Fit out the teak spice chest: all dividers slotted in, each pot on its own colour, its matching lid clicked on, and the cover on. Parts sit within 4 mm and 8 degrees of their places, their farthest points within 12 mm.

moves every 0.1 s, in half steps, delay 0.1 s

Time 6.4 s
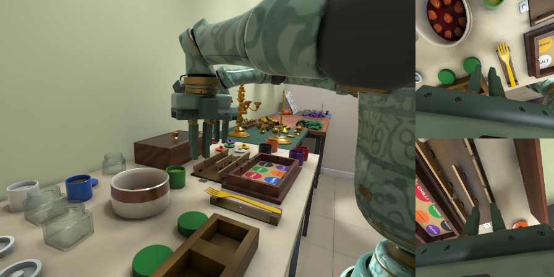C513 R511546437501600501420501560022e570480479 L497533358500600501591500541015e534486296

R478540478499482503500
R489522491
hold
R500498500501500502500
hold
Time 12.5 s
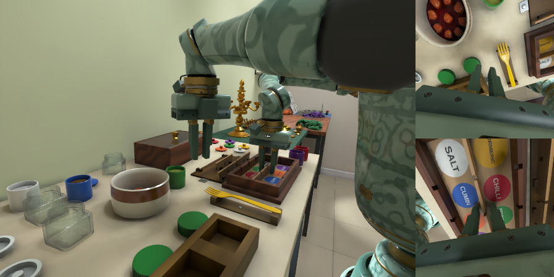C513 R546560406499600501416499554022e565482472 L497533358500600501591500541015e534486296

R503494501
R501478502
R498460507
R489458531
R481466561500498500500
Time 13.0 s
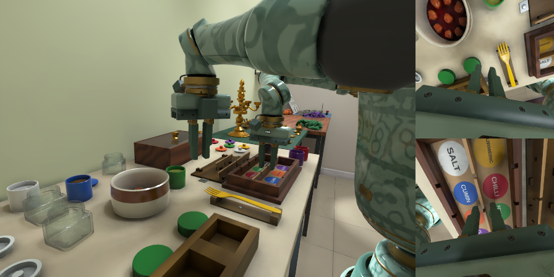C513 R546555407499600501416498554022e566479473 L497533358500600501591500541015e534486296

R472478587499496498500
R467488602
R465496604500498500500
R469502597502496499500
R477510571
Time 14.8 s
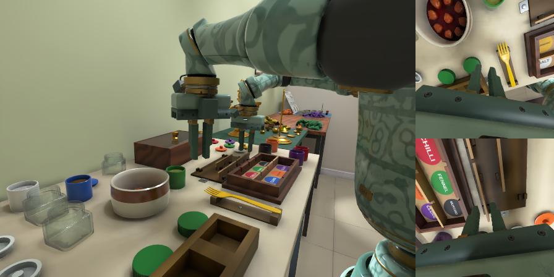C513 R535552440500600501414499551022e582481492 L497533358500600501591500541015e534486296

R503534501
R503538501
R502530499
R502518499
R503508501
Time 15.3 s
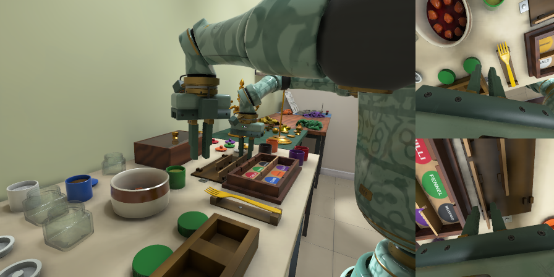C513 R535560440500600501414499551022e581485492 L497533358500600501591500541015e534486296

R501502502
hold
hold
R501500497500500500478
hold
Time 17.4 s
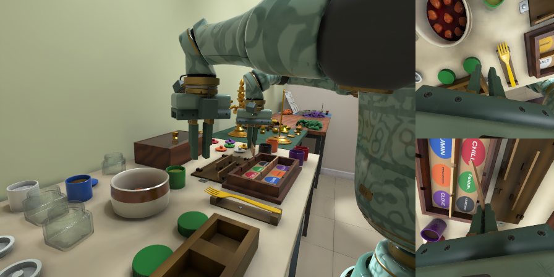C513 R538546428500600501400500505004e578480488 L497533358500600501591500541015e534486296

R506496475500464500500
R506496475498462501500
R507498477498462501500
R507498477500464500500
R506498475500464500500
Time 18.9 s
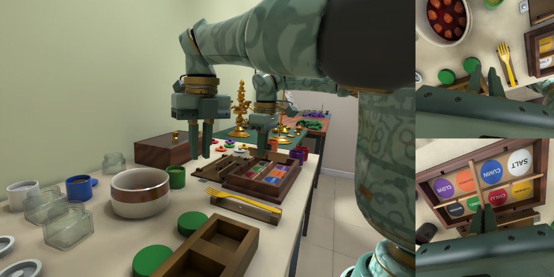C513 R542548409499600501442500419004e568487477 L497533358500600501591500541015e534486296

R501512497500492500500
hold
hold
hold
R502506499
R502514499
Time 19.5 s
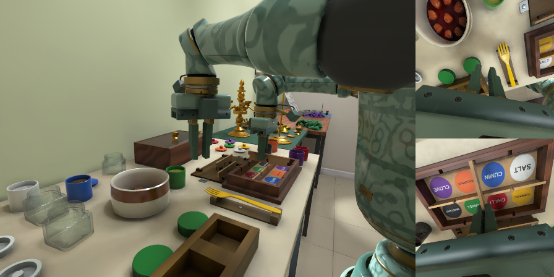C513 R542550409499600501446500416004e568489476 L497533358500600501591500541015e534486296

R502518499
R500520500
R502520499
R502520499
R502522499
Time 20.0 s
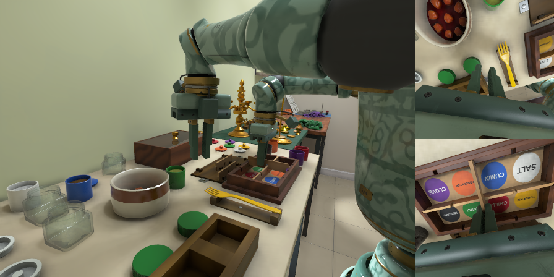C513 R542555409499600501446500416004e568493476 L497533358500600501591500541015e534486296

R502524499
R501522502
R501520502
hold
R502506499
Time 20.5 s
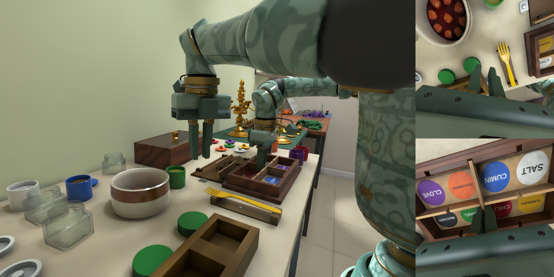C513 R542559409499600501446500416004e568496476 L497533358500600501591500541015e534486296

hold
hold
R502502499
R502498499502500499518
hold
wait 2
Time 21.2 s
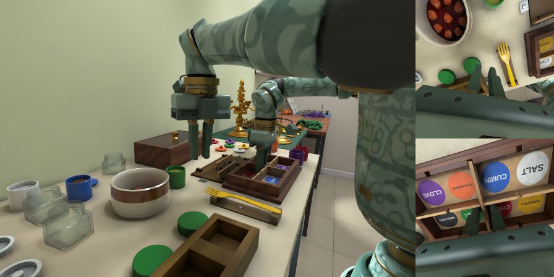C513 R542559409500600502446501416022e567496475 L497533358500600501591500541015e534486296

R500494500
R500478500
R501464502500502500500
R497464505500512500500
R491474510500524500500
R484482514500532500500
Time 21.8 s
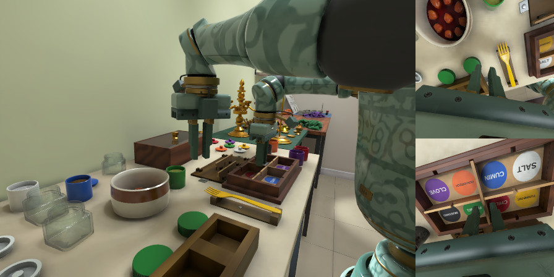C513 R542554409499600501443501418022e567491476 L497533358500600501591500541015e534486296

R480488517500536500500
R479490520500538500500
R479492520500538500500
R479492520500536500500
R479494518500536500500
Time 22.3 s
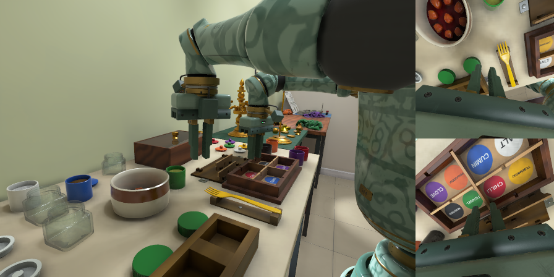C513 R537550414500600501420501440022e569487478 L497533358500600501591500541015e534486296

R479494518500538500500
R479496520500538500500
R479496520501536502500
R479496520501536502500
R479496520500538500500
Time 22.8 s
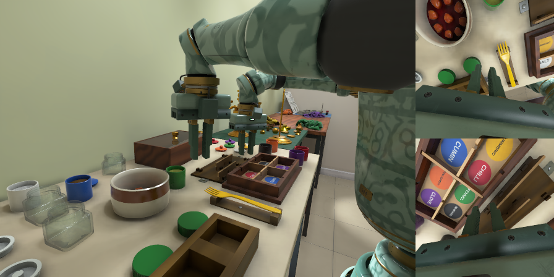C513 R531549419500600501404500471022e570485479 L497533358500600501591500541015e534486296

R479496520500538500500
R479496518500536500500
R479498518500536500500
R479500520500538500500
R479500520501538502500
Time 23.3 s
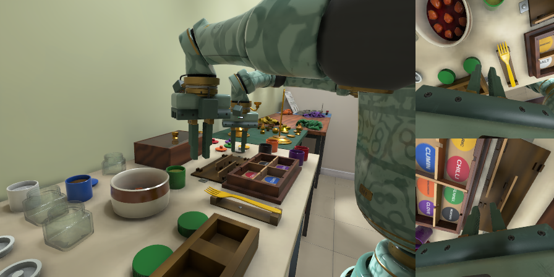C513 R525548424500600501400500504022e570483479 L497533358500600501591500541015e534486296

R479500520501536502500
R479502518500536500500
R479506518500536500500
R480508517500536500500
R487514513500528500500
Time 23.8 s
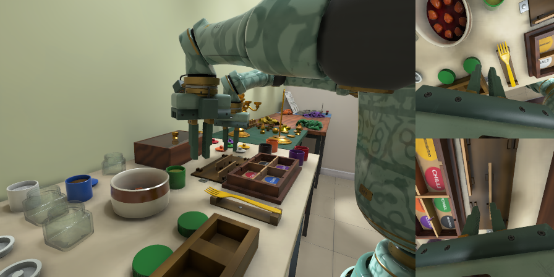C513 R519549429500600501407500538022e570482479 L497533358500600501591500541015e534486296

R494518506501518502500
R499512503
hold
R502498499500500500500
hold
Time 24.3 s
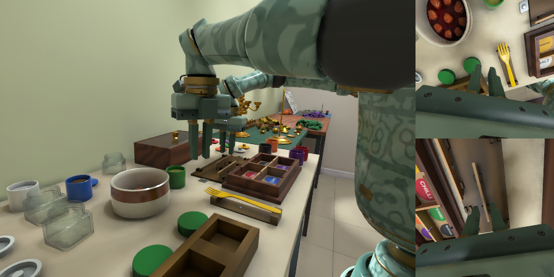C513 R517552431499600501414499551022e570483479 L497533358500600501591500541015e534486296

R500502500
R503518501
R504532501
R503536501
R500530500
R502518499
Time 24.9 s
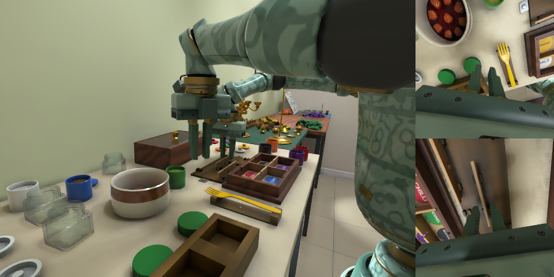C513 R517558431500600501414499551022e569486479 L497533358500600501591500541015e534486296

R502508499500500500500
hold
hold
R502500499500500500478
hold
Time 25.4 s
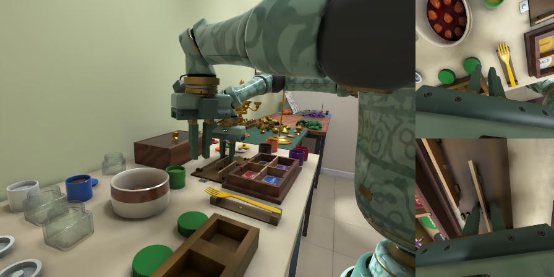C513 R517561432500600501414499551022e569488478 L497533358500600501591500541015e534486296

hold
hold
R500496500
R500482500
R502466499500498500500
R502450499500488500500
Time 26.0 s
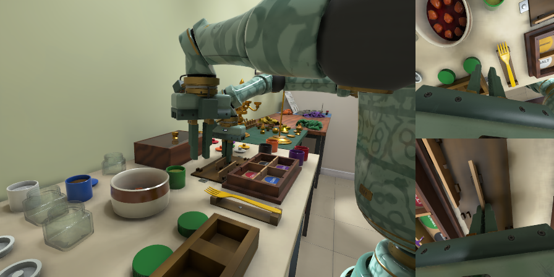C513 R517560431500600501414499551004e569487478 L497533358500600501591500541015e534486296

R502440499500476500500
R501432497500468500500
R503426495500464500500
R507424489500462500500
R509426484502462499500
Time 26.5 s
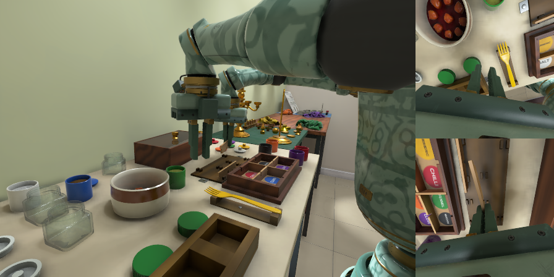C513 R518544431499600501405499531004e571480479 L497533358500600501591500541015e534486296

R512434479502462499500
R514444472500464500500
R516462465499464498500
R519480462499462498500
R522496459500462500500
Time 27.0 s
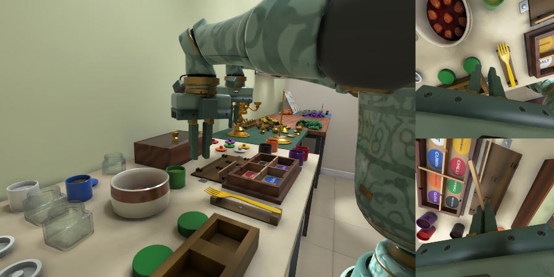C513 R521528425500600501400500497004e570472477 L497533358500600501591500541015e534486296

R522508459500464500500
R521518457500462500500e489510485
R520526459498462501500
R518528460498462501500
R519530462500464500500
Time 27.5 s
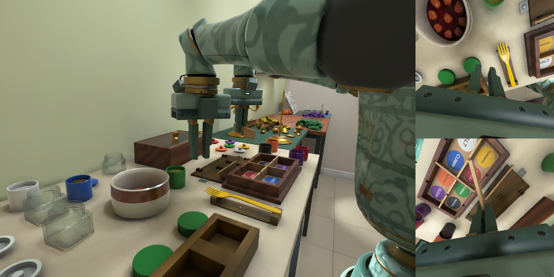C513 R526531413499600501407500463004e567475473 L497533358500600501591500541015e534486296

R519530462500464500500
R519530462500464500500
R519532462500462500500
R519534462498462501500
R520536464498464501500
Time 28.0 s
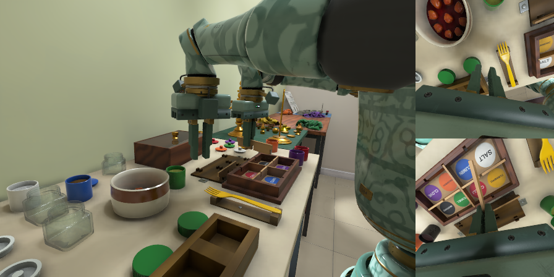C513 R530539403500600501425501434004e563482467 L497533358500600501591500541015e534486296

R518538466500466500500
R513536477500474500500
R506532487500484500500
R503518495499492503500
hold
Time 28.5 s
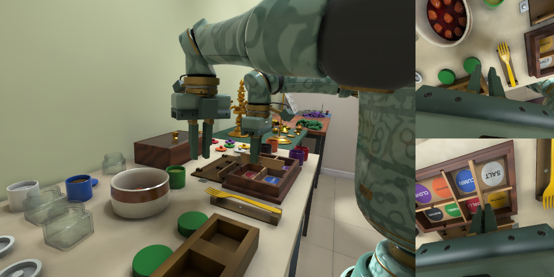C513 R534549396500600501445501416004e561491463 L497533358500600501591500541015e534486296

R502500499500500500500
hold
hold
R501506502
R501514502
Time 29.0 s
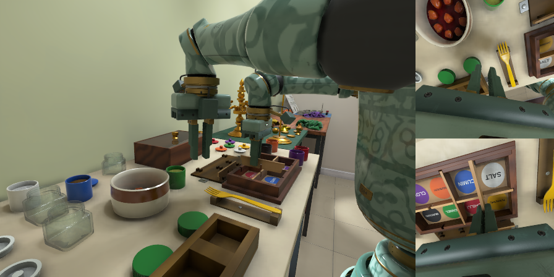C513 R534550396499600501446500416004e561492463 L497533358500600501591500541015e534486296

R501520502
R500522500
R500520500
R502518499
R502520499
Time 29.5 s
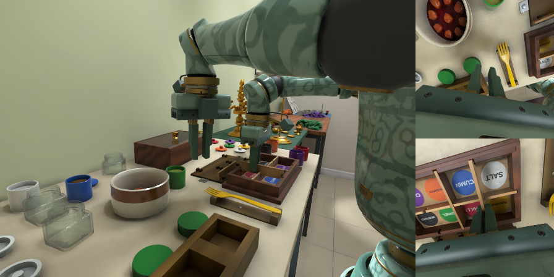C513 R534555396499600501446500416004e561495463 L497533358500600501591500541015e534486296

R502522499
R500522500
R500518500
R501510502
hold
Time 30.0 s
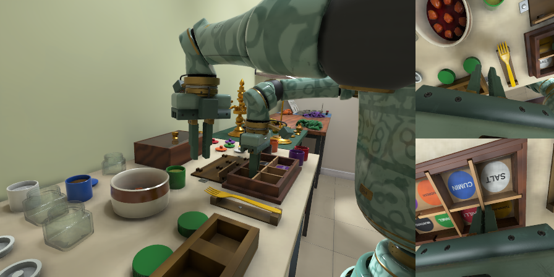C513 R534560396499600501446500416004e561499462 L497533358500600501591500541015e534486296

hold
R501502502
R503498501502500499518
hold
R502496499
hold
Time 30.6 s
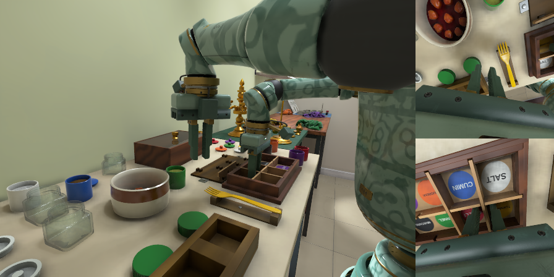C513 R534560396499600502446501416022e561498462 L497533358500600501591500541015e534486296

R500494500 L503500501500502500500
R500476500 L507504515500508500500
R498456507 L512508530500518500500
R488448534504504505500 L520512546500528500500
R475452563506508511540 L524516557500534500500
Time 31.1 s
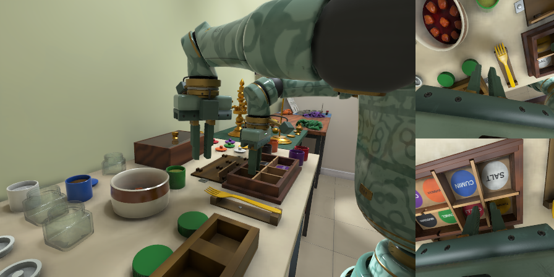C513 R534555397499600502446501416022e561495463 L498534361500600501594500535015e533487298

R466462587508512512540 L524518564500536500500
R462472599508512512536 L525518563500536500500
R459478604511512513500 L525518563500538500500
R459480604511512513500 L525518561501538502500
R458484607513512513500 L525520563501538502500
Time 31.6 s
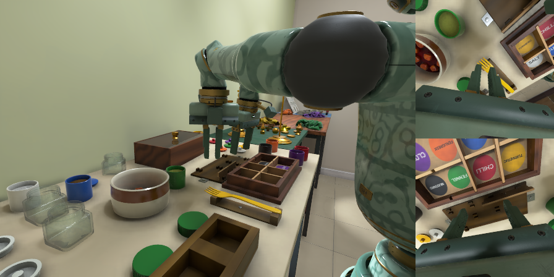C513 R525545419489599509438500421072e568488476 L504539377501600500600499503015e532491310

R459488609513514513500 L525520563500536500500
R460490606513514515500 L525520561500536500500
R460490606513512515500 L525522561502538499500
R458490607513512513500 L525526561502538499500
R458490607513514513500 L523528556501534502500
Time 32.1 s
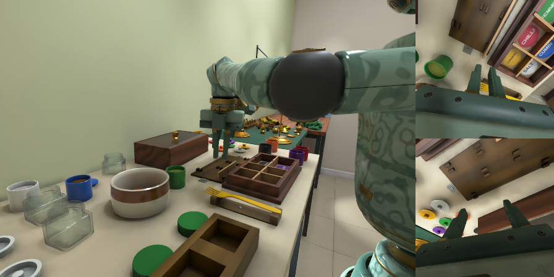C513 R514542448480596521429501429072e576487487 L511545393501600500595499469015e533497324

R459492609513514513500 L518532542501526502500
R460492606513512513500 L511530526500518500500
R459492604515512512500 L506518511
R460494606515512512500
R460496608515512512500
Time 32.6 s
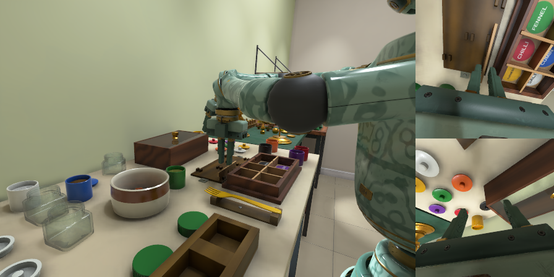C513 R504540477474590535421501438072e582490492 L514552403501600500586499449015e535503334

R460498606515512512500
R460500606516514511500
R460506606516514509500
R459512603516512509500
R463518597514510510500
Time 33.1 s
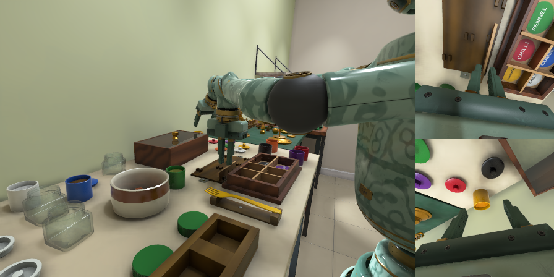C513 R494540506472582550414502449072e580493491 L514552403500600500586500450015e535503333

R473528570511508509500
R483532537508504506500
R492522513
hold
R501500497501500502500
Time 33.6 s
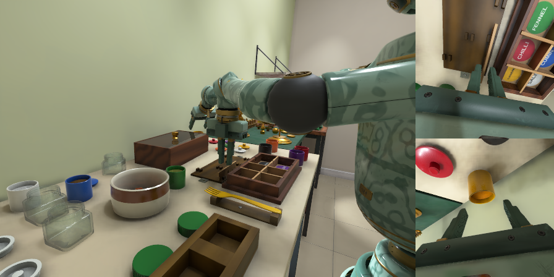C513 R488547522472576558411502454072e576497486 L514552403501600500586500450015e535503333

hold
hold
L499518498
L499534498
L502538499
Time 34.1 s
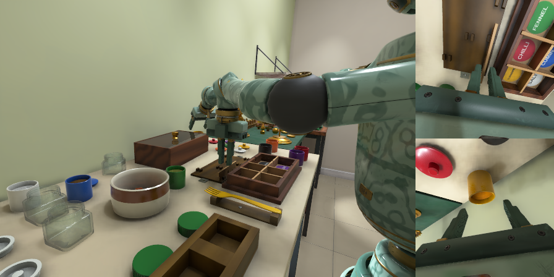C513 R488547522471576558411501454072e576497486 L514553403500600500586500450015e535503333

L502530499
L502518499
L500508500
hold
L502500499
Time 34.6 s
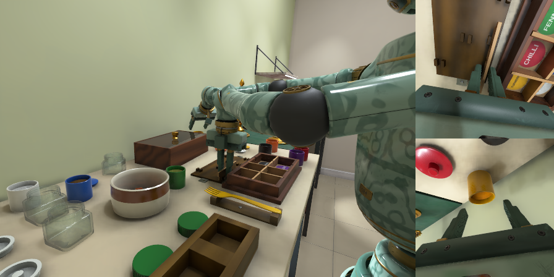C513 R488547522471576558411501454072e576497486 L514560403501600500586500450015e536508334

L502500499500502500485
hold
hold
hold
L500496500
L500484500
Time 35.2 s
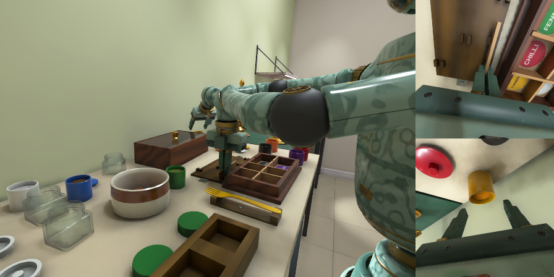C513 R488547522471576558411501454072e576497486 L514561403501600500586500449004e536508334

L502466499500498500500
L502448499501486502500
L504434501501474502500
L509428503500468500500
L516428505499464498500
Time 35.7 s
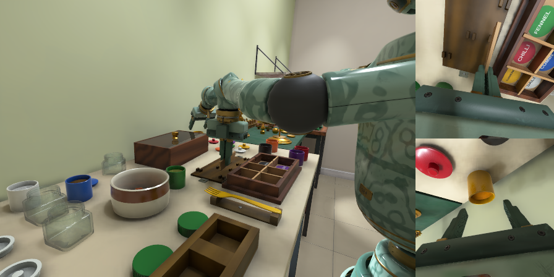C513 R488547522471576558411501454072e576497486 L515551403500600500591500458004e535501333

L525434506499462498500
L532444508500462500500
L539460510500464500500e500466500
L544474513500464500500
L545486514500462500500
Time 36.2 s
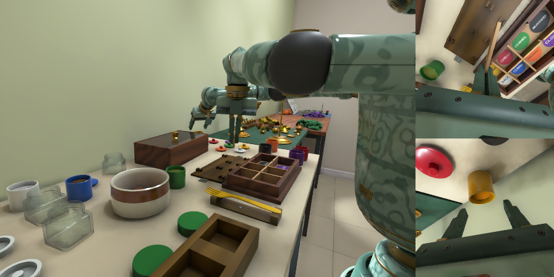C513 R488547521471576558411501454072e576497486 L522535405500600500600500490004e534488334

L547494514500462500500
L549502513501464497500
L547508514501464497500
L545512514500462500500
L544516513500462500500
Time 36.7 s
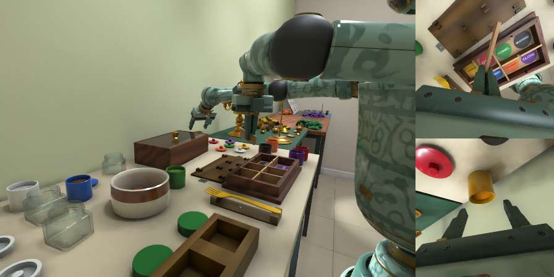C513 R488547522471576558411501454072e576497486 L534534408500600500597499524004e535482336

L546516512500464500500
L546516512500464500500
L547518514500464500500
L547520514502462499500
L545520514502462499500
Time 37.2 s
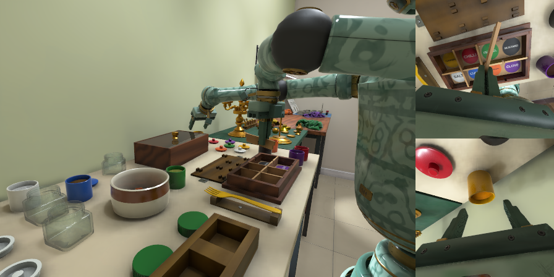C513 R488547522471576558411501454072e576497486 L546539412500600500583500555004e536479340

L544522513500464500500
L542524513500464500500e510502522
L542528511500466500500e507510521
L530528509502474499500e505510515
L518528504502484499500
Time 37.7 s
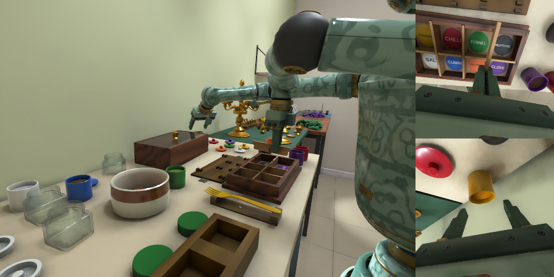C513 R488547522471576558411501454072e576497486 L557546415500600500560500580004e539479346

L507516502500492500500
hold
hold
hold
L501506497
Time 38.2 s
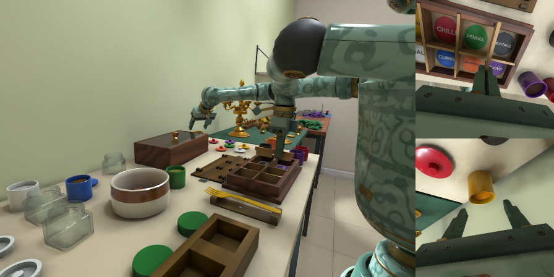C513 R488547522471576558411501454072e576497486 L559550416500600500554500584004e540480348

L503512497
L504518499499500498500
L502520499
L500520500
L500520500
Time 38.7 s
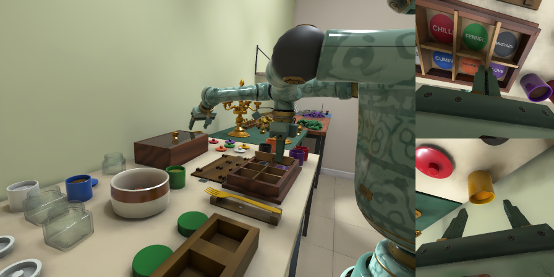C513 R488547522471576558411501454072e576497486 L560554416501600500554500584004e539483348

L502522499
L502522499
L502522499
L502520499
hold
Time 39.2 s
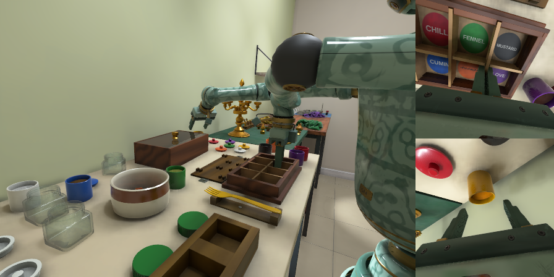C513 R488547522471576558411501454072e576497486 L559559416501600500554500584004e539486349

hold
R503516497 L500502500
R505532496 L500498500500500500518
R503536497
R502528499 L502494499
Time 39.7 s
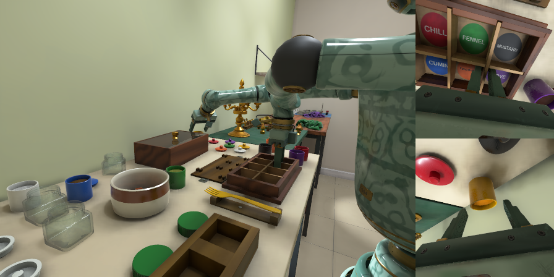C513 R488551521471576558411501454072e576499486 L559559416501600500554500584022e539487349

R502518499 L501478497
R502508499500500500460 L498462494
R501500497500500500460 L481458475499508496500
R501498497500500500460 L461464452496516493540
R499498498500500500490 L444468432492522490540
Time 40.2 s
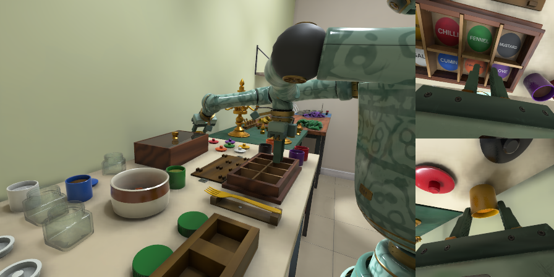C513 R489555521471576558411501454052e576501485 L557552413503600499557499582025e538483346

R500498500500500500490 L435472420490526491532
R500498500500500500490 L431474415490528491500e481500424
L431476414490528489500e485502431
L428478412488528489500e490498440
R502494499 L428478410487528492500e494494445
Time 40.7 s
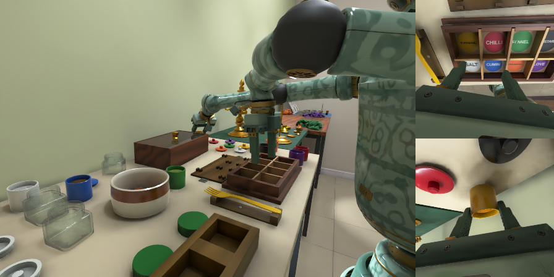C513 R488555521471576558411501454052e576501485 L539545392510599490575499566072e533481327

R502472499 L428478412487528492500
R501444497e503468509 L428478412487528492500
R505420490 L426478411485528494500
R509408478500502500500 L425478409485528494500
R518422447500504500500 L426480413485528494500
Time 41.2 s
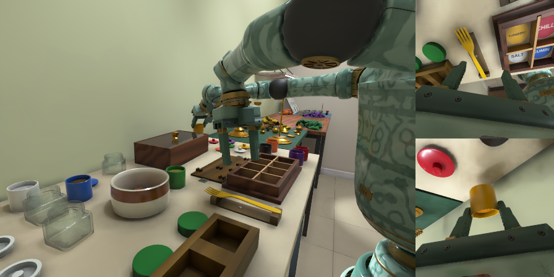C513 R489542520471576558411501454052e577496487 L519539369513596476589499545072e532480313

R528442419500506500500 L426480411486528496500
R532464401500508500500 L426480411484528497500
R534478394 L426480411484528497500
R535490391499506498500e488484489 L424480412485528499500
R537496390499508498500e481482481 L424482412485528499500
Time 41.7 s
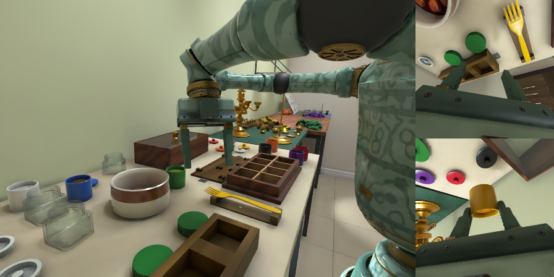C513 R496531497473576559409500458052e579490489 L500534346509592462598499521072e533478306

R536500389499508498500e477484474 L425484414485528499500
R536502389499508498500e472482467 L431486422485526501500
R536506389499508498500 L451496443488520502500e499512492
R535508389499506498500 L470504468492512503500
R536510389498506501500 L487506485
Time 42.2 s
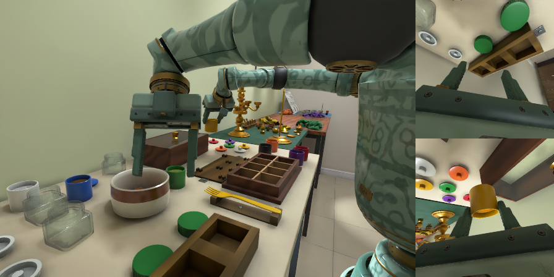C513 R504531468477576561407500464052e573485483 L483532327501587451600499500072e533482302

R536512389498508501500 L496502495
R536512389499508498500
R536512389499506498500
R535512391500506500500
R537512390500506500500
